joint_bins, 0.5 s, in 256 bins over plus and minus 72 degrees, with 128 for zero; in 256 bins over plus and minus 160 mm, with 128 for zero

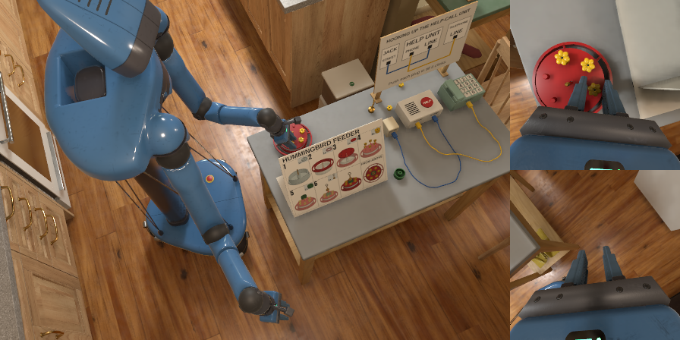R joints 73 28 95 22 -106 135, 320 -714 144, 42 -13 -90, -31 -95 0, 31. L joints -36 12 104 -10 -92 -160, 510 -46 63, 43 -10 -90, -24 -97 0, 30. Torso joints 641. Base. Camera 297 -891 1690, 2 42 -91, 98 -20 -7

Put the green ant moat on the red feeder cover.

128 128 128 128 128 128 83 128 131 134 128 119 126 83 128 128 128 128
